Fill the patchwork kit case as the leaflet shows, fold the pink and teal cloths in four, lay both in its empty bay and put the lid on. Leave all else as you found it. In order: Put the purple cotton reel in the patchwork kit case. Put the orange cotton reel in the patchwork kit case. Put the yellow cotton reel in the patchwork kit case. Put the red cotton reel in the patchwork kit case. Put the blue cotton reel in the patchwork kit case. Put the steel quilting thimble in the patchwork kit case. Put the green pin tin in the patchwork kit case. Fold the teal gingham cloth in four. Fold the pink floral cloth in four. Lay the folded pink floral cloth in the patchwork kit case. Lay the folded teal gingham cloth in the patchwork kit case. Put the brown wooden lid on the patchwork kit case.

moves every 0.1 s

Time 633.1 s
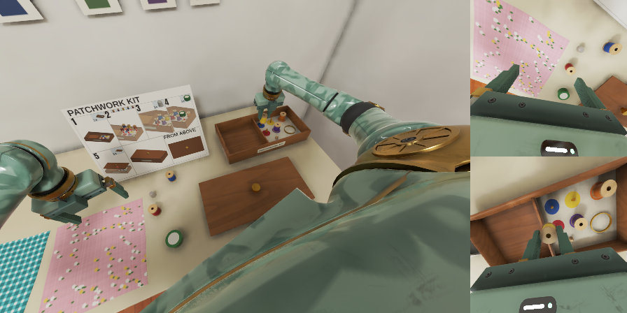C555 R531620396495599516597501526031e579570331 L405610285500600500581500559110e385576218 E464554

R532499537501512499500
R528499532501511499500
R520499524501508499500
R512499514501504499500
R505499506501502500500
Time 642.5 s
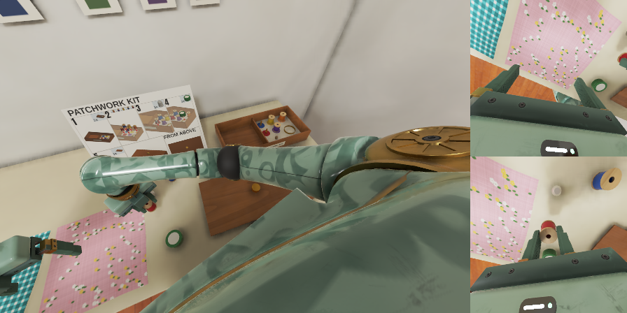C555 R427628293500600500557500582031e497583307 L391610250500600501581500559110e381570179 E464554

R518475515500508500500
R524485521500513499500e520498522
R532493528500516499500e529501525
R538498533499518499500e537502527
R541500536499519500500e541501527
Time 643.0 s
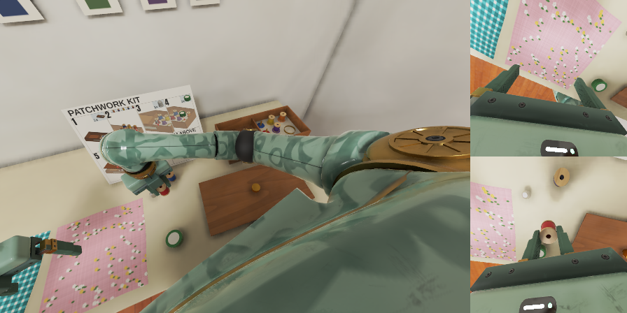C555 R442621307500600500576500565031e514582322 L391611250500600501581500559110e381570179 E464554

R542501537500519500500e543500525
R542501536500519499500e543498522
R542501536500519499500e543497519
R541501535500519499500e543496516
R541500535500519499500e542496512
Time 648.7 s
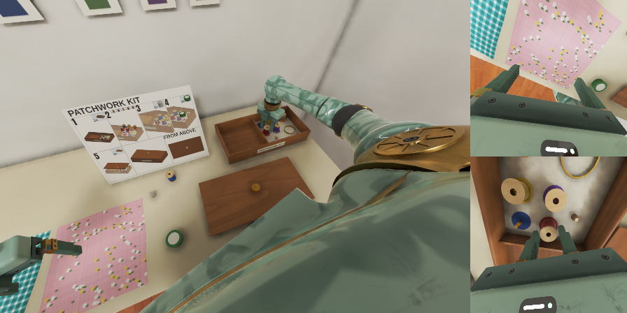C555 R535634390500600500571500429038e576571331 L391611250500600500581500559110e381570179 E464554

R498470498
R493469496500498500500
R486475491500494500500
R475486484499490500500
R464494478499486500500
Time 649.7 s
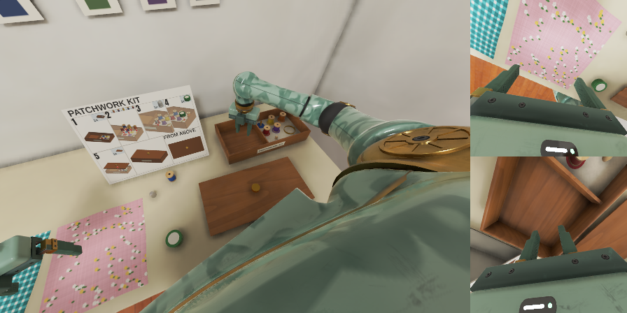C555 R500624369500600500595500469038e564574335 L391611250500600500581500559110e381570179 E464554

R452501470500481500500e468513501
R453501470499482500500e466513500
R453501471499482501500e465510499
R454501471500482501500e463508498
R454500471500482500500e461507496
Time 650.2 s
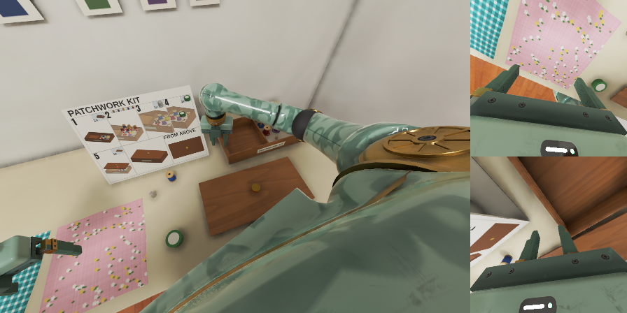C555 R478625355500600500600500499038e549578334 L391611250500600500581500559110e381570179 E464554

R453501470500482500500
R452501471500482500500
R453501471500482501500
R453500470500482501500
R453500470500482501500
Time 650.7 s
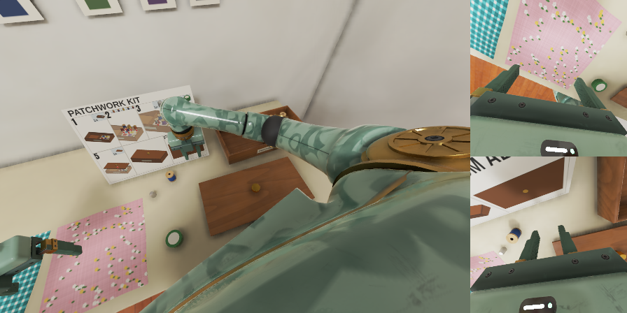C555 R453626339500600499595500531038e526580330 L391611250500600500581500559110e381570179 E464554

R453500471501482500500
R456501473501483500500e458499479
R460500475500484501500
R469500481500488501500
R480500488500492501500
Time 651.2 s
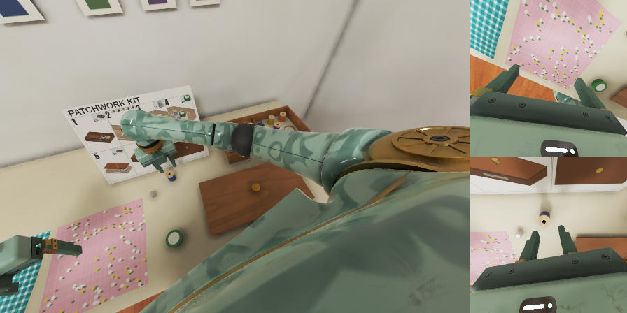C555 R433626326500600500583500556038e506578320 L391611250500600500581500559110e381570179 E464554

R490500493500496500500
hold
hold
R500500500
hold
hold
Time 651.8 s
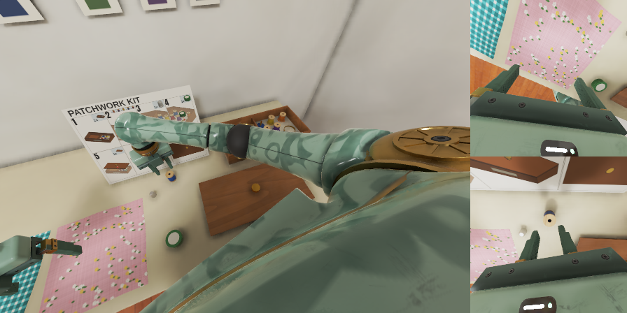C555 R431627325500600500582500557038e503577318 L391611250500600501581500559110e381570179 E464554

R501500500500500500518
R501504501
R500509502
R500517503
R500523504
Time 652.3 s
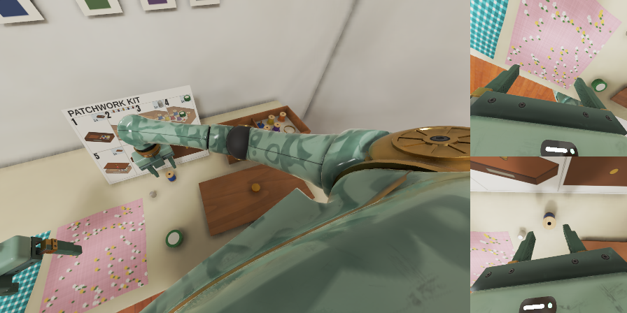C555 R431630326501600500582500557056e503578317 L391611250500600501581500559110e381570179 E464554

R500525502
R500524501
R500518500
R501513500
R501506500
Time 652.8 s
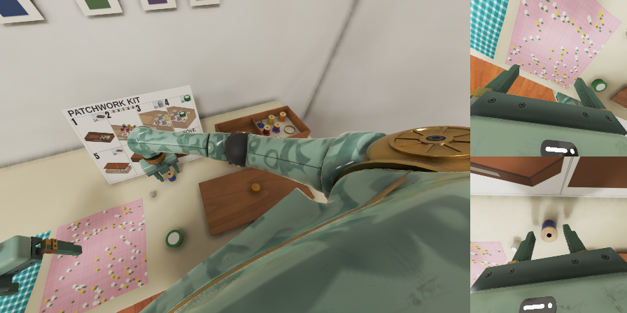C555 R431641327501600500582500557056e502581314 L391611250500600501581500559110e381570179 E464554

hold
R500499500
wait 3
R500499500500500501469
hold
hold
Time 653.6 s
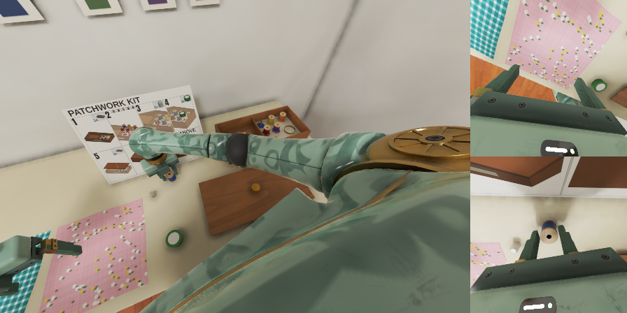C555 R431642327500600500582500557031e502581314 L391611250500600501581500559110e381570179 E464554

hold
hold
R501500500500500500493
hold
hold
R500500500500500500504
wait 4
R500494499
R500486499
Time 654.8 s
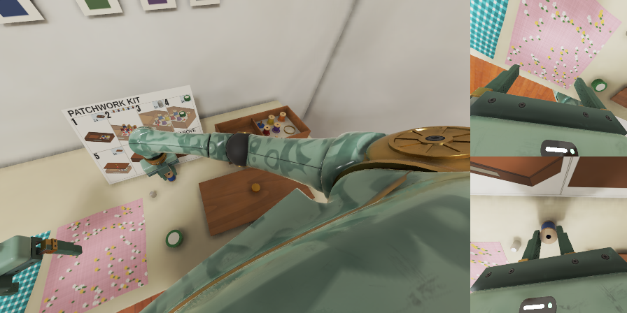C555 R431640327500600500582500557031e503581314 L391611250500600500581500559110e381570179 E464554

R501471500
R503461502
R510460507500502499500
R519464515500504499500
R531477523499508499500
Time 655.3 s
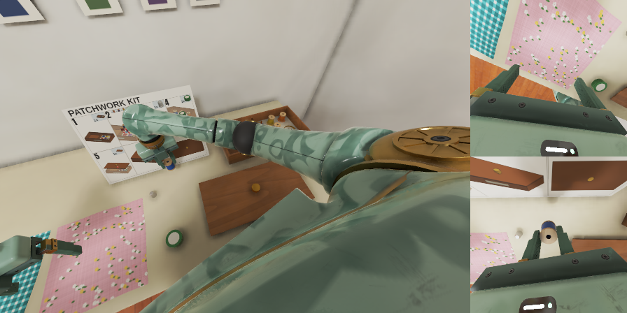C555 R437622331499600500584500554031e507577321 L391611250500600501581500559110e381570179 E464554

R540489531499510500500
R544498534500511500500
R546500535500512499500
R546501535500512499500
R545500535500511500500
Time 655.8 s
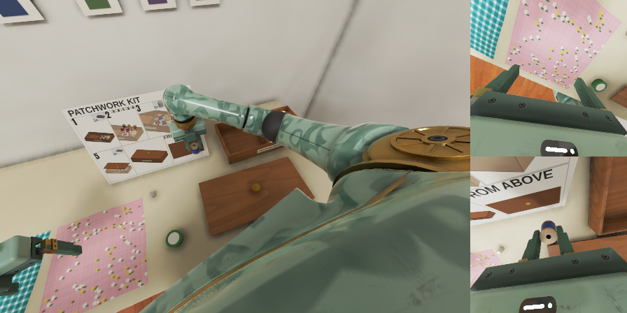C555 R462621351499600500594500534031e531577333 L391611250500600501581500559110e381570179 E464554

R544500535500511500500e536499509
R545500535499511499500e534499506
R545500534500511499500
R545500534500511500500
R545500535500512500500
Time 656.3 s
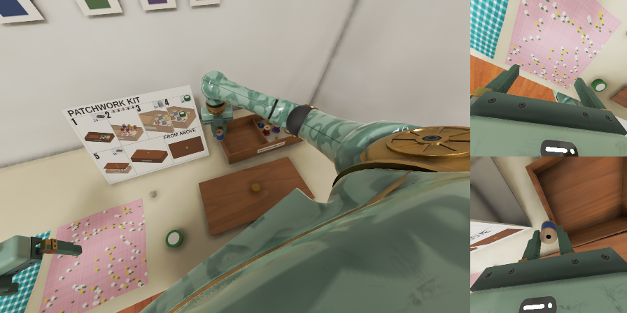C555 R483621368500600499599501516031e545576335 L391611250500600501581500559110e381570179 E464554

R545500536500512500500
R545500535501511499500
R545500535501511499500
R545500534500511500500e516495500
R544500534500511500500
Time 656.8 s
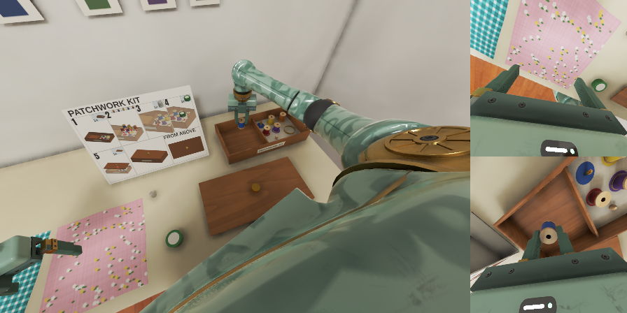C555 R506622387500600499600500495031e557572337 L391611250500600501581500559110e381570179 E464554

R545500535501511500500
R544500535501511499500
R541499533501511499500
R536499528500509500500
R526499520501506500500
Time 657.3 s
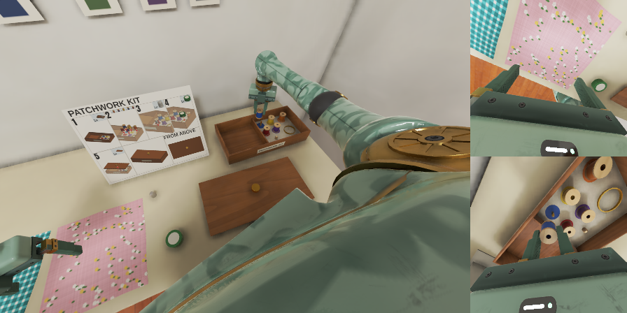C555 R527622403499600499597500477031e559568339 L391611250500600501581500559110e381570179 E464554

R516500512501504499500
R507499506501502499500
hold
hold
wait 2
R500504499
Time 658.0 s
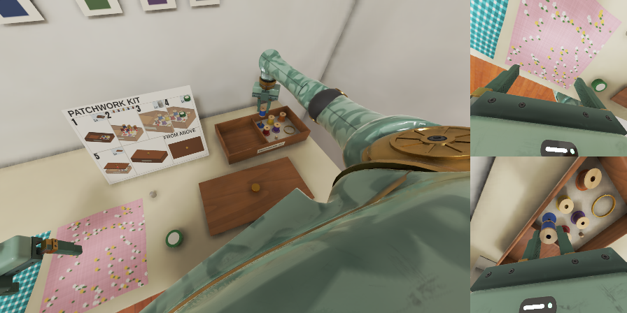C555 R530622406500600500597500475031e558566339 L391611250500600500581500559110e381570179 E464554

R500509498
R500516496
R499520495
R500520497
R500517499
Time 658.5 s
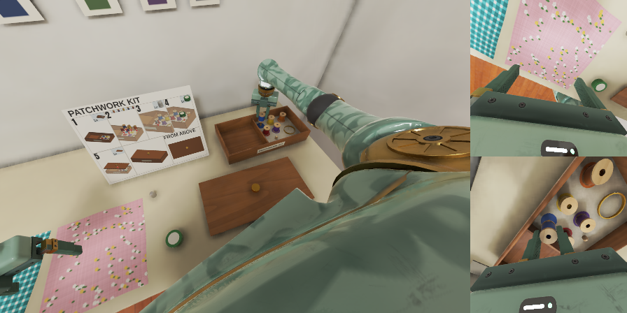C555 R530630404500600500597500475031e558569338 L391611250500600501581500559110e381570179 E464554

R500516499
R500517499
R500514500
R500510500
R500506500
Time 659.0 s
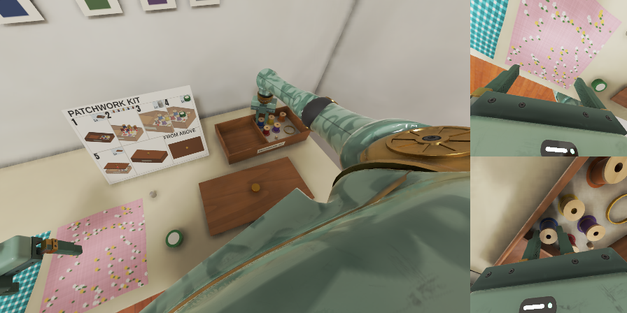C555 R530638404500600500597500474031e555571337 L391611250500600500581500559110e381570179 E464554

hold
hold
hold
R500500500
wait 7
R500500500500500500510
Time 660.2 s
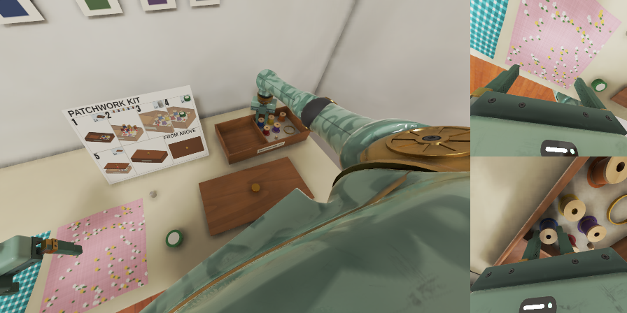C555 R529638404500600500597500475031e555571338 L391611250500600501581500559110e381570179 E464554

R500500500500500500507
hold
hold
R500498500
R500493499
R500486499
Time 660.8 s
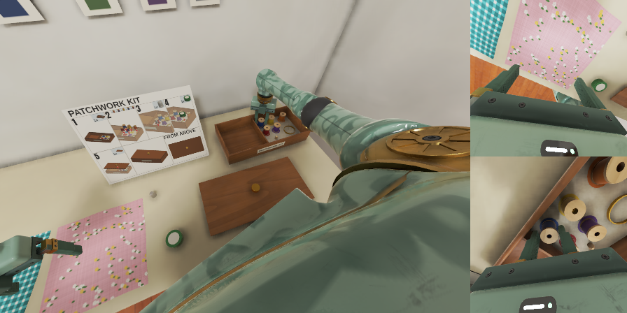C555 R529637404500600500597500474038e555571337 L391611250500600500581500559110e381570179 E464554

R499475498
R496468496500499500500
R489472490500496501500
R480482483500492501500
R470492474501487501500
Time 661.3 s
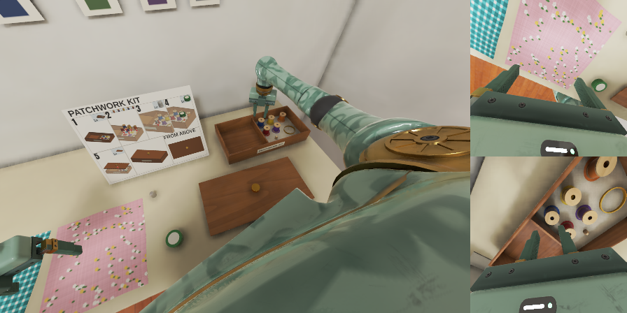C555 R525625400500600501598501480038e561570337 L391611250500600500581500559110e381570179 E464554

R462499468501484501500
R458502465501483501500
R457503464501483501500
R457503464501483502500
R457503464501483502500
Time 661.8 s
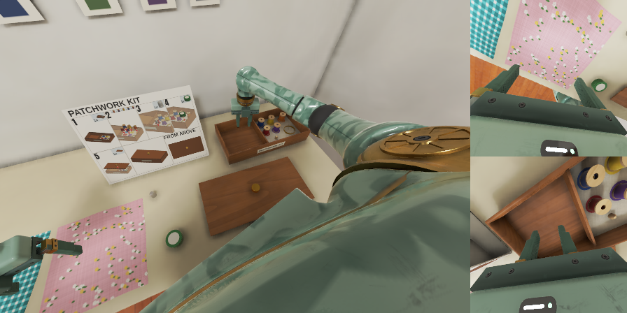C555 R504625383497600504599502510038e560576334 L391611250500600500581500559110e381570179 E464554

R457502464501483501500
R457502464501483501500
R457502464502483502500
R457502464502483502500
R457502464501483501500
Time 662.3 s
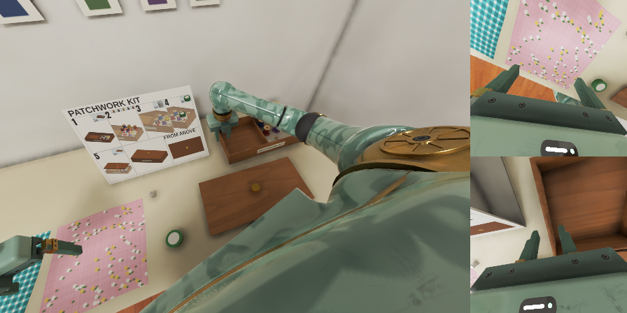C555 R481627364494600506591503540038e551581332 L391611250500600500581500559110e381570179 E464554

R457502464501483501500
R457502464502483501500e469511491
R457502464502483502500
R457502464502484502500
R457502465502484501500
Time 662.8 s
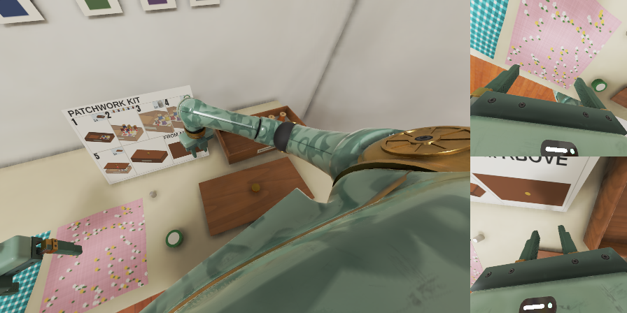C555 R459628345490599506575503566038e534585328 L391611250500600500581500559110e381570179 E464554

R457502464501483501500
R458502464501483501500
R458501464502483502500
R458501464502483502500
R457502464502483502500
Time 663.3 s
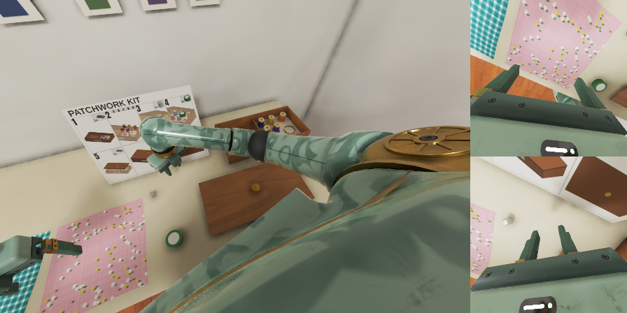C555 R436630326487599505551502586038e515585320 L391611250500600500581500559110e381570179 E464554

R458502465502483501500
R462501467502485501500
R467500472501487502500
R477500481501491502500
R486500488501494501500
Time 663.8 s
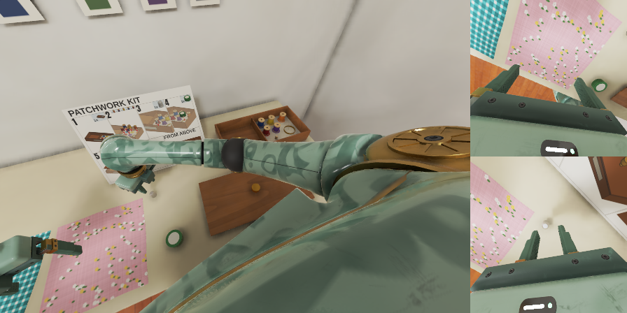C555 R418630310484599504528500596038e499582310 L391611250500600500581500559110e381570179 E464554

R494500494
hold
hold
hold
hold
R501504500500500500506
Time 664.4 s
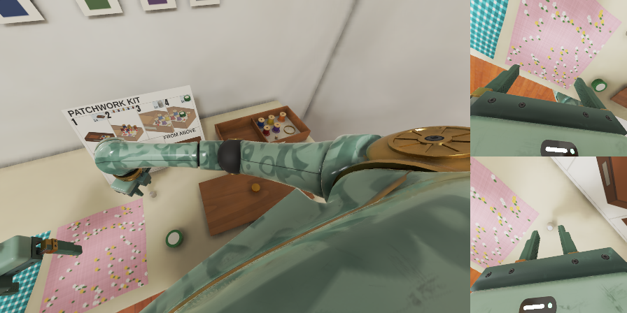C555 R416631309483599504525500597038e497581309 L391611250500600501581500559110e381570179 E464554

R502509500
R504516499
R504521499
R503523500
R501521500
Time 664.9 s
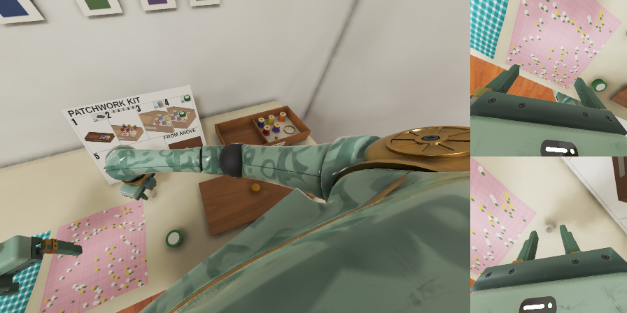C555 R417639309483599504525500597044e499584307 L391611250500600501581500559110e381570179 E464554

R501517499
R500511499
R500506500
hold
hold
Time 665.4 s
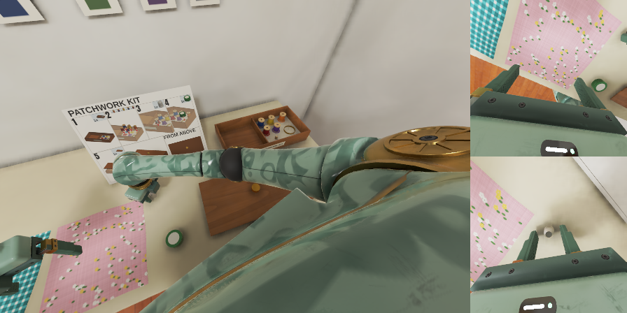C555 R418645308483599504525500597044e499585306 L391611250500600501581500559110e381570179 E464554

hold
R501499499500500500469
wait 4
R500500500500500500493
hold
hold
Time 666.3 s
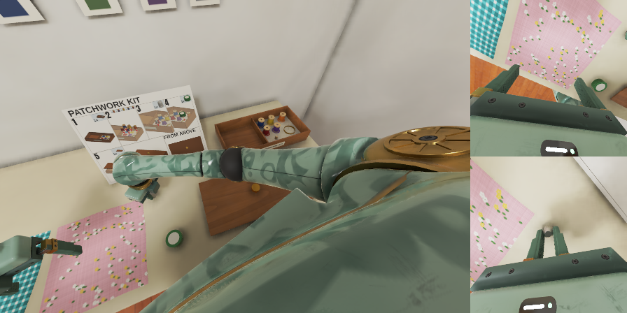C555 R418645308483599504525500597019e499585306 L391611250500600501581500559110e381570179 E464554

R500493500
R500485500
R501472500
R503463501
R510460506500502500500
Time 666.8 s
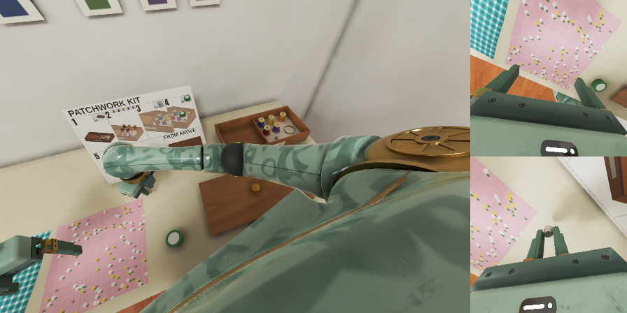C555 R418632309483598504526500597019e499584309 L391611250500600501581500559110e381570179 E464554

R519465510500505500500
R532477518500510500500
R542489523499514499500
R548497527499516499500
R550500528499516499500
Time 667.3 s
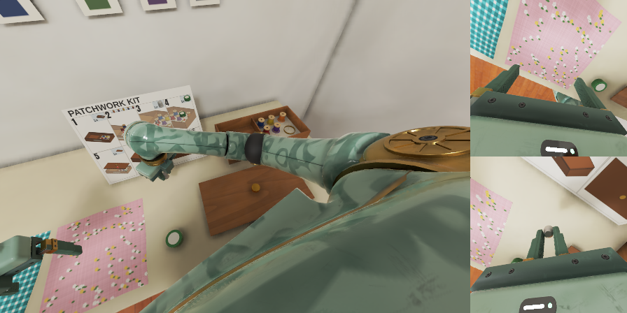C555 R437624320484598508545500589019e514586319 L391611250500600501581500559110e381570179 E464554

R551501528500516499500
R552501528500516499500
R551501528500515499500
R551501528499515500500
R551501528499516500500
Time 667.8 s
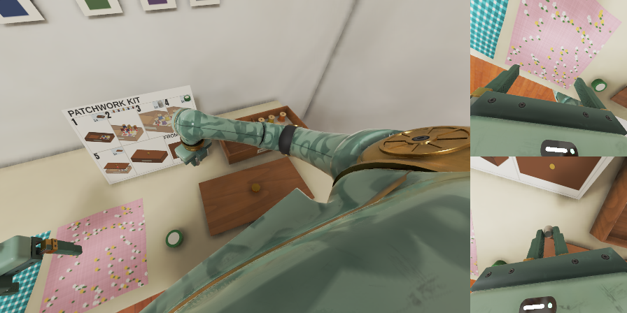C555 R463624335487598512568501573019e538587327 L391611250500600501581500559110e381570179 E464554

R551501527500516499500e546496505
R551501527500516499500
R551501528500516499500
R551501528500515500500
R551501528500515500500
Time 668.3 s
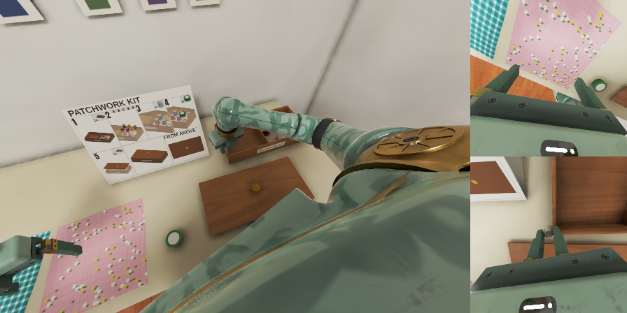C555 R492625351491598515587500549019e567581329 L391611250500600501581500559110e381570179 E464554

R550500527500515500500
R550500527500516499500e538485494
R550501527500516499500e535485492
R551501527500515499500
R550500527500515500500
